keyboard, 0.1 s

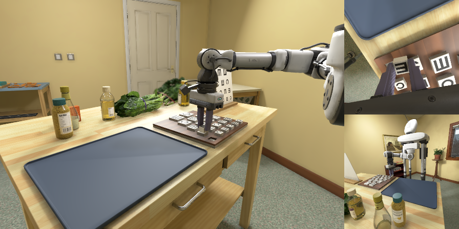R 115 225 617, 0 100 0, -62 0 79, 24. Base. Camera 288, 0 29 96, 100 -1 0

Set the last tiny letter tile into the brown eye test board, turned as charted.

> d5 f1 s1 q2 x24
